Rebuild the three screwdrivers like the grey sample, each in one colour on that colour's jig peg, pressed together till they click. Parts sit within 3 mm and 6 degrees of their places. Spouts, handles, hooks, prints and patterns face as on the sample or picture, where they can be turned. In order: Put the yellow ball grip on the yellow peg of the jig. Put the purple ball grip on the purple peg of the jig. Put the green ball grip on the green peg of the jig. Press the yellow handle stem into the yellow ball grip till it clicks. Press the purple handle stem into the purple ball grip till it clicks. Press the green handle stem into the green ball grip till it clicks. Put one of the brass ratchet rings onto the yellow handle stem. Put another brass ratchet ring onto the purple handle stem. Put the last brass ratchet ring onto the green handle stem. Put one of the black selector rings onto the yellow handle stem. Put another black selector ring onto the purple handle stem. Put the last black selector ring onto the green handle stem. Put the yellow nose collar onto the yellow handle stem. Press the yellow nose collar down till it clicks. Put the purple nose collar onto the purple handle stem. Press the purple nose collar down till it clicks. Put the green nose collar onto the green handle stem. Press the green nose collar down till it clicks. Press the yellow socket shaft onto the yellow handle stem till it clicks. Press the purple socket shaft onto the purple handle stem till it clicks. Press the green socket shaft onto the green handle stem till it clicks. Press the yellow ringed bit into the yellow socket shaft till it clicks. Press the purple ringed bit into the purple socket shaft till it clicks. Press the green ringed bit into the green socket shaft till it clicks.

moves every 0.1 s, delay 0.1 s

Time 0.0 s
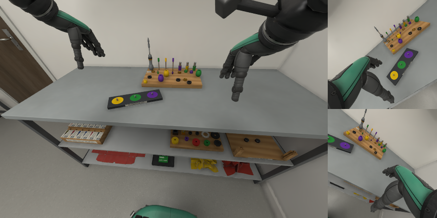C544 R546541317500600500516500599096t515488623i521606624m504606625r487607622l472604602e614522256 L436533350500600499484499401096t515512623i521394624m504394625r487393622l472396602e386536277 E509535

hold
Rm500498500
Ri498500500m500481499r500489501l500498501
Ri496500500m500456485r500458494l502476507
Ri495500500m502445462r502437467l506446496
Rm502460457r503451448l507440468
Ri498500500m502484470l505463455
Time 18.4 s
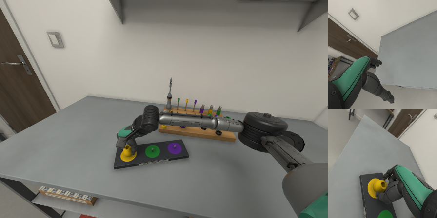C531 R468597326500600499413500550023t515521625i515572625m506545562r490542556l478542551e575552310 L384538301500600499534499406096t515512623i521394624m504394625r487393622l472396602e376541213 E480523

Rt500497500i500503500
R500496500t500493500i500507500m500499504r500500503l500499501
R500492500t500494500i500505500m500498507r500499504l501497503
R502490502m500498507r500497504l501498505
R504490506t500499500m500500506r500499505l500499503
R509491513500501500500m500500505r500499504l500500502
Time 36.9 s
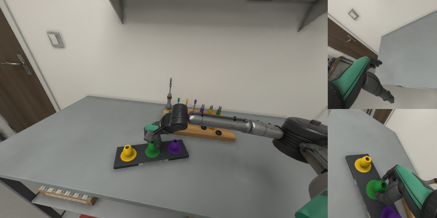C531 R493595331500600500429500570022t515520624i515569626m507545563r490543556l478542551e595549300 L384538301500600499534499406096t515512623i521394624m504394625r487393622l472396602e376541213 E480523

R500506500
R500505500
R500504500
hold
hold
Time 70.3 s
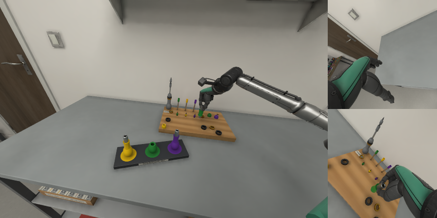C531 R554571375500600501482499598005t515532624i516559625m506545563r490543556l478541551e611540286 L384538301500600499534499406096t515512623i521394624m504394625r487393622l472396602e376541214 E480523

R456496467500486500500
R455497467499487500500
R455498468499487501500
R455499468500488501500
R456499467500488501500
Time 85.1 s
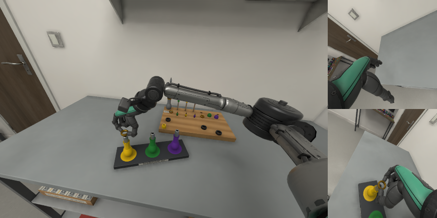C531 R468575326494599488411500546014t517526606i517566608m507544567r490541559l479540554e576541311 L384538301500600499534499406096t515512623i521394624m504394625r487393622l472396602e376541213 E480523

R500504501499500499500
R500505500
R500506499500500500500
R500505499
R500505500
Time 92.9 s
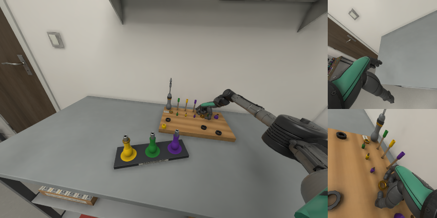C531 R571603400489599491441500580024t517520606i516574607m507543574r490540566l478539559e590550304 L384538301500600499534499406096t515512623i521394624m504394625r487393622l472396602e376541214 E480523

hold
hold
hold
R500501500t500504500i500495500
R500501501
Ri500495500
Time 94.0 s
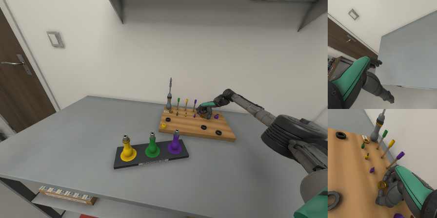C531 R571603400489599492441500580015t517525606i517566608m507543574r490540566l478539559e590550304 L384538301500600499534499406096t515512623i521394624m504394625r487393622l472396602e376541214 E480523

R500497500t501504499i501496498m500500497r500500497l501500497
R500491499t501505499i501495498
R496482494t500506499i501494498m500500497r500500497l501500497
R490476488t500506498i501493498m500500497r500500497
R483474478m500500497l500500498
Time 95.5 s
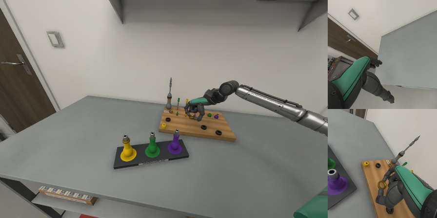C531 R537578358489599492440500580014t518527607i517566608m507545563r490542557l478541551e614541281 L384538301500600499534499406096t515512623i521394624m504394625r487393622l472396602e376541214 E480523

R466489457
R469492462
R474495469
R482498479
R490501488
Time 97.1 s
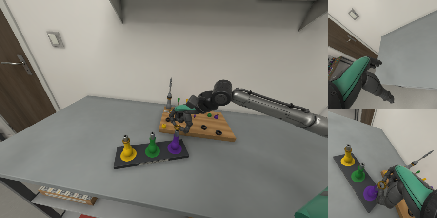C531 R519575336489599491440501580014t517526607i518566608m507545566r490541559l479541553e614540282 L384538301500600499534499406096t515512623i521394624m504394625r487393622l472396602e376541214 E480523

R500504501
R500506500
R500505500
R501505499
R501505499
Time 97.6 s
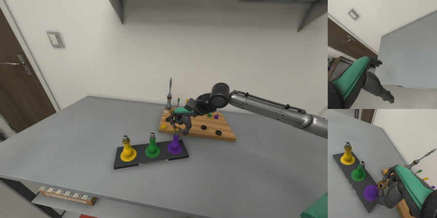C531 R519578336490599491440501580014t517526607i518566608m507545566r490541559l479541553e614540282 L384538301500600499534499406096t515512623i521394624m504394625r487393622l472396602e376541213 E480523

R500505500
R500505500
R500506500
R500506500
R500505500
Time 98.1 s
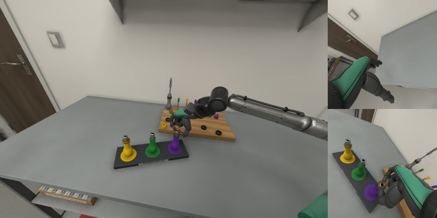C531 R519581336490599491440501580014t517526607i518566608m507545566r490541559l479541553e614541282 L384538301500600499534499406096t515512623i521394624m504394625r487393622l472396602e376541213 E480523

R500505499
R500505499
R500505500
R500505500
R500506500
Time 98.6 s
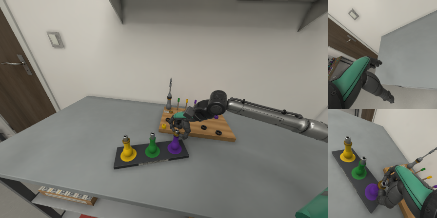C531 R519584336489599491440501580014t517526607i518566608m507545566r490541559l479541553e614541282 L384538301500600499534499406096t515512623i521394624m504394625r487393622l472396602e376541213 E480523

R500504500
hold
hold
Ri501497499l500500501
Rt500501500i500499500l500500501
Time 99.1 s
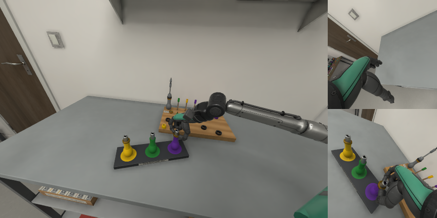C531 R519585336489599491440501580014t517526607i518566608m507545566r490541559l479541553e614542282 L384538301500600499534499406096t515512623i521394624m504394625r487393622l472396602e376541213 E480523

Rt500499500i500501500l500500499
Rt500498500l500500499
Rt500497500i500502499
Rt500497500
Rt499495500i499506500m500500501r500500501l501500501
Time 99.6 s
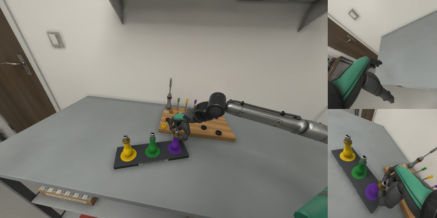C531 R519585336489599491440501580018t517524607i518568608m507545566r490541559l478541553e614542282 L384538301500600499534499406096t515512623i521394624m504394625r487393622l472396602e376541213 E480523

Ri499506500m500499504r500500502l500500502
Rm500499505r500500503
Rm500500505r500500503
Rm500500504r500500503l500500502
R500496500l501498504
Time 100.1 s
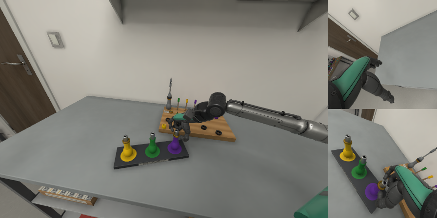C531 R519585336489599491440501580025t516519607i517574608m507544572r490541563l478541555e614542282 L384538301500600499534499406096t515512623i521394624m504394625r487393622l472396602e376541213 E480523

R500491500r500500502
R500483503500502500500l501499503
R500479509500504499500r500499501
R500483522500508500500r500499501
R500490535500512500500
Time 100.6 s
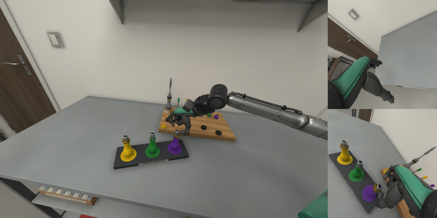C531 R519577341489599491445501583025t516519607i517574608m507544574r490540566l479539560e612541285 L384538301500600499534499406096t515512623i521394624m504394625r487393622l472396602e376541214 E480523

R500498543500515500500
R499504546500517500500e482503521
R500508545501518500500
R500509542501519500500
R500510540501519500500
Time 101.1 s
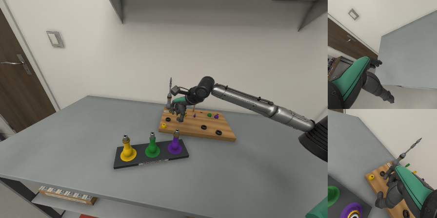C531 R519578362487599494469501595025t516519607i517574608m507544574r490540566l479539560e604542293 L384538301500600499534499406096t515512623i521394624m504394625r487393622l472396602e376541213 E480523

R500512539501519500500
R500513539501519499500
R500514539501519499500
R499514541501519500500
R499516542501519500500e468503517
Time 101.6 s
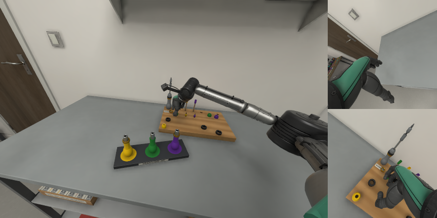C531 R519586385486599500507501600025t516519607i517574608m507544574r490540566l479539560e588547305 L384538301500600499534499406096t515512623i521394624m504394625r487393622l472396602e376541214 E480523

R500518545501518500500e463502517
R500519546502517499500
R500520540502514499500
R500519532501509499500
R500515520501504500500
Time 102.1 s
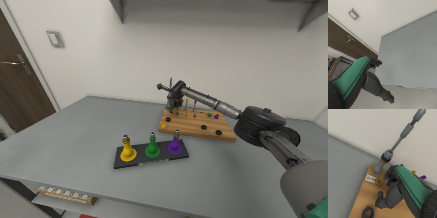C531 R519595405487599504532501595025t516519607i517574608m507544574r490540566l479539560e572548312 L384538301500600499534499406096t515512623i521394624m504394625r487393622l472396602e376541213 E480523

R500511510
R501506504
R501502501
hold
hold
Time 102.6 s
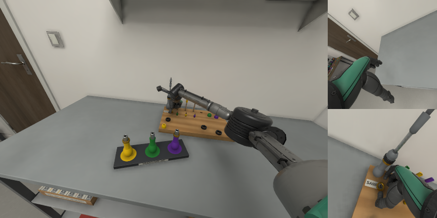C531 R519599410487599505534500594025t516519607i517574608m507544574r490540566l479539560e565550313 L384537301500600499534499406096t515512623i521394624m504394625r487393622l472396602e376541214 E480523

hold
R501500500
R502502501
R502504501
R501505500
R500505500
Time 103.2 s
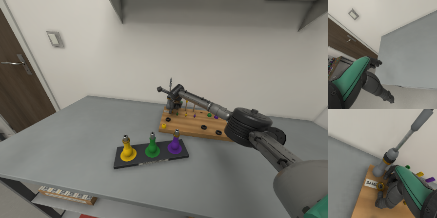C531 R519600410487599505534500594025t516519607i517574608m507544574r490540566l479539560e565550313 L384538301500600499534499406096t515512623i521394624m504394625r487393622l472396602e376541213 E480523

R500505500
R500506500
R501506500
R500505500
R500505500
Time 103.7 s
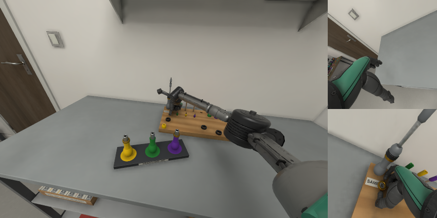C531 R520603410487599505534500594025t516519607i517574608m507544574r490540566l479539560e564551313 L384538301500600499534499406096t515512623i521394624m504394625r487393622l472396602e376541214 E480523

R500500500
Rt501500500
hold
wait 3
R500500499i500499500
Rt500504500i500495500
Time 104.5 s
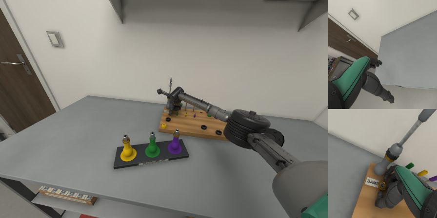C531 R520603410487599505534500594024t517519606i517574608m507544574r490540566l479539560e564552313 L384538301500600499534499406096t515512623i521394624m504394625r487393622l472396602e376541214 E480523

hold
Ri500495500
Rt500502500i500495500
Rt500503500i500495500
Ri501495500
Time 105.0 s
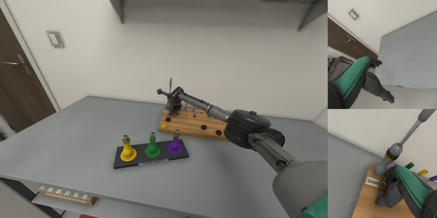C531 R519603410487599505534500594017t517524606i517567608m507544574r490540566l479539560e565552313 L384538301500600499534499406096t515512623i521394624m504394625r487393622l472396602e376541214 E480523

Rt500499500i500499500
R500496500t500501500i500498499r500500499l500500499
R500491498t501504499i501496498m500500497r500500497l500500498
R499484492500497500500t501506498i501495497l501500497
R498479483500494500500t500505498m500500497r500500497
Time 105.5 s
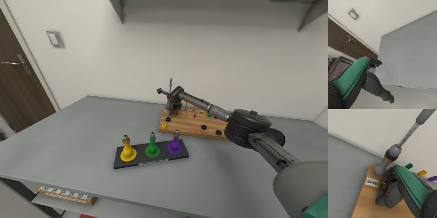C531 R519601410487599505534500594015t517525607i518565608m507544573r490540565l479539559e565551312 L384538301500600499534499406096t515512623i521394624m504394625r487393622l472396602e376541213 E480523

R496476471500490500500t500506498i501493497m500500497r500500497l501500497
R494476461500487500500m500500497r500500497
R492478454500484500500m500500497r500500497l500500498
R490480452499482500500m500500497r500500497l500500498e533494487
R489482453499481500500e529492487
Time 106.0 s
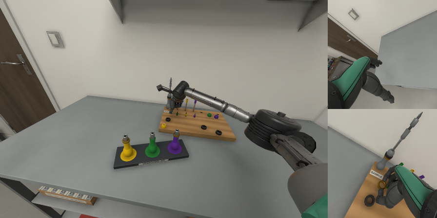C531 R517590394487599503515499599013t518526607i517566608m507544568r491540560l479539555e581549308 L384538301500600499534499406096t515512623i521394624m504394625r487393622l472396602e376541214 E480523

R488483456499480500500m500500497r500501498l500501498e524493488
R487485457499480500500e520494489
R487485457499480500500
R487485457499480500500m500501498r499501499l500501499
R486486456499480500500
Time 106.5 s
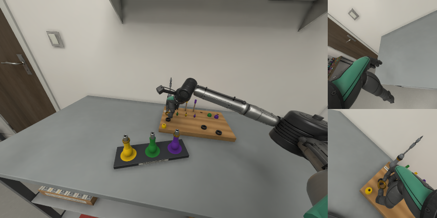C531 R510581370487599498480499598013t518527607i517566608m507544564r491541557l479540552e594545302 L384538301500600499534499406096t515512623i521394624m504394625r487393622l472396602e376541213 E480523

R484487454499480500500
R482486453499481500500r500502499l500501499
R480487451499482500500
R479488452499484501500
R480493458499487501500
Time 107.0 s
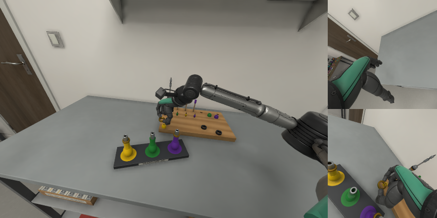C531 R502574346489599494448499586014t518527607i517566608m507545562r490543556l478542551e598544299 L384538301500600499534499406096t515512623i521394624m504394625r487393622l472396602e376541214 E480523

R482498467499491500500
R487504480e495498504
R492507491
R497505497
hold
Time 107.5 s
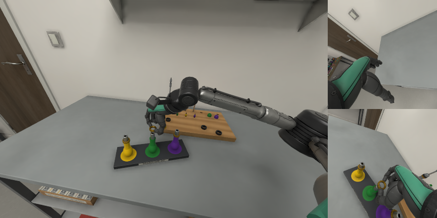C531 R494574331490599492437500578014t518527607i517566608m507545562r490543556l478542551e597543300 L384538301500600499534499406096t515512623i521394624m504394625r487393622l472396602e376541214 E480523

hold
hold
hold
R500500501499500500500
R501502501497500500500
R501504501497500500500
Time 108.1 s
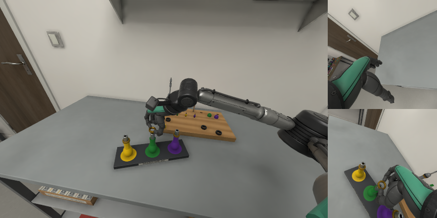C531 R494575331489599490437501578014t518527607i517566608m507545562r490543556l478542551e597544300 L384538301500600499534499406096t515512623i521394624m504394625r487393622l472396602e376541214 E480523

R501505500498500500500
R500505500
R500505500
R500505500
R500505499
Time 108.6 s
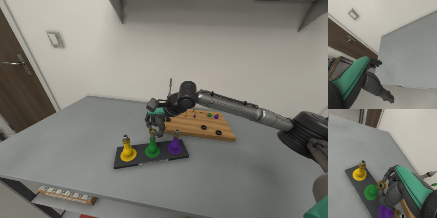C531 R494578331489599488437503578014t518527607i517566608m507545562r490543556l478542551e597545300 L384538301500600499534499406096t515512623i521394624m504394625r487393622l472396602e376541214 E480523

R500506499
R500506500t499505497
R500505500
R500505500
R501505500
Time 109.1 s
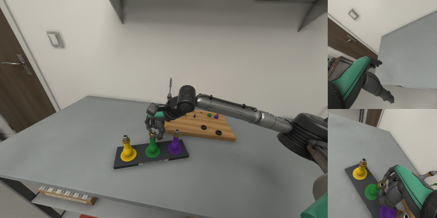C531 R494581331489599488437503578014t517527606i517566608m507545562r490543556l478542551e597546300 L384538301500600499534499406096t515512623i521394624m504394625r487393622l472396602e376541213 E480523

R501505500
R500505500
R500506500
R500505500
R500505499
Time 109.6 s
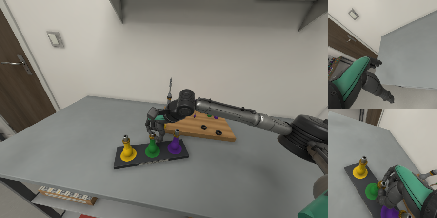C531 R494584331489599488437503578014t517527606i517566608m507545562r490543556l478542551e597547299 L384538301500600499534499406096t515512623i521394624m504394625r487393622l472396602e376541213 E480523

R500504499
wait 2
R500500500
hold
Rt500502499i501496499
Rt499500500i500499500
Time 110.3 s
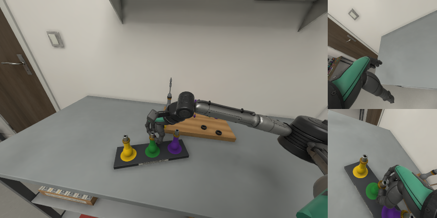C531 R494585331489599488437503578014t517527606i517566608m507545562r490543556l478542551e597547299 L384538301500600499534499406096t515512623i521394624m504394625r487393622l472396602e376541213 E480523

Rt500499500i500501500
Rt500498500i500502500
Rt500497500i500502499
Rt500497500i500503500
Rt499493500i499507499m500499504r500499504l500499503
Rt499495500i499506500m500499506
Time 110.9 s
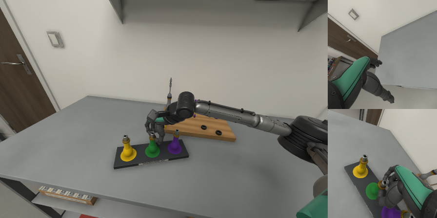C531 R494585331489599488437503578019t517523607i517569608m507545562r490543556l478542551e597547299 L384538301500600499534499406096t515512623i521394624m504394625r487393622l472396602e376541213 E480523

Rm500500507r500498507l501498506
Rm500500506r500500504
R500497500m500500505r500501503l500500503
R500494500m500500504r500500502l500500502
R501490502l500500502
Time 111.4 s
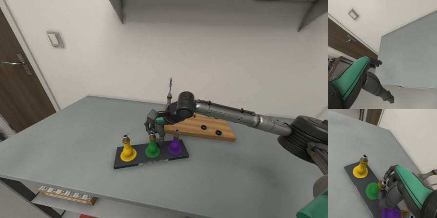C531 R494585331489599488437503578026t516518607i516575608m507544572r490542563l479540557e597547299 L384538301500600499534499406096t515512623i521394624m504394625r487393622l472396602e376541213 E480523

R502486506
R505486514501499500500r500499501
R508492524502498499500
R512500535502498498500r500499501
R514506542503497498500
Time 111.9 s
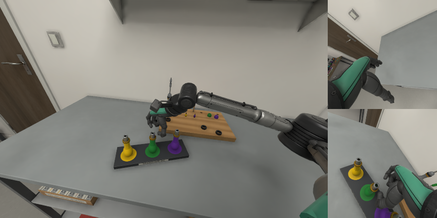C531 R496580337490599489436502577026t516518607i516575608m507544574r490541565l478540559e597546300 L384538301500600499534499406096t515512623i521394624m504394625r487393622l472396602e376541214 E480523

R516511546504496497500
R516513547504496497500
R516514548504496497500e491502506
R516515547505496497500e490501507
R516517546505497497500
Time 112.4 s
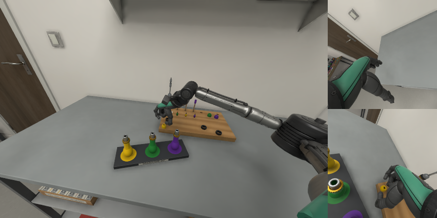C531 R504585361496600494431502572026t516518607i516575608m507544574r490540566l478540559e594547302 L384538301500600499534499406096t515512623i521394624m504394625r487393622l472396602e376541213 E480523

R515518545504497498500
R513519540503497498500
R511518532503498499500
R508515522
R505512512
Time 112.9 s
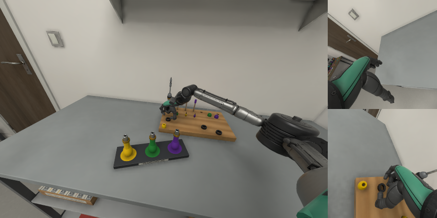C531 R512594383500600499427500568026t516518607i516575608m507544574r490540566l478540559e586550305 L384537301500600499534499406096t515512623i521394624m504394625r487393622l472396602e376541213 E480523

R501508505
R500503501
hold
hold
hold
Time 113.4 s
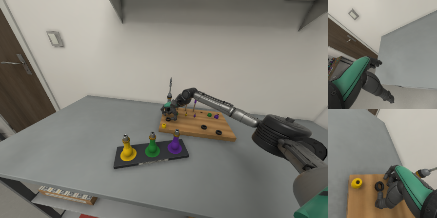C531 R513598387500600500427500568026t516518607i516575608m507544574r490540566l478540559e585552306 L384537301500600499534499406096t515512623i521394624m504394625r487393622l472396602e376541214 E480523

hold
R500501500
R500502500
R500503500
R500505500
R500506499
R500506499
